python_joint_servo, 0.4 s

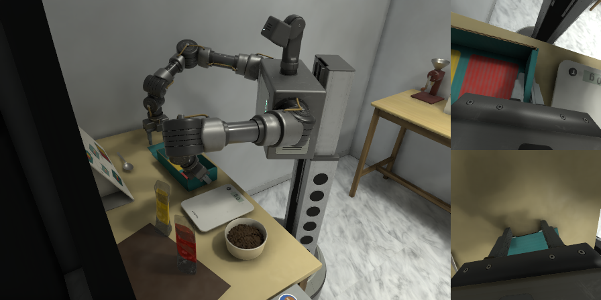R joints 101 14 -118 82 -70 11 36, 585 -176 13, 2 -8 -100, -85 -53 2, 60. L joints 102 29 -123 119 -44 26 -147, 351 133 20, -46 -31 -84, -56 83 0, 9. Torso joints 640. Base. Camera 340 1149 808, -5 -84 -54, -100 4 3
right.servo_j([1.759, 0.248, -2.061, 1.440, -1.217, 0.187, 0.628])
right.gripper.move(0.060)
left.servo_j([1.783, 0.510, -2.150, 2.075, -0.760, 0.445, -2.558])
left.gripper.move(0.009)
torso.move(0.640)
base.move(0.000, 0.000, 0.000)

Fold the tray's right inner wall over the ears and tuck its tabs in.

right.servo_j([1.762, 0.181, -2.085, 1.353, -1.258, 0.278, 0.543])
left.servo_j([1.765, 0.517, -2.154, 2.055, -0.748, 0.468, -2.577])
left.gripper.move(0.000)
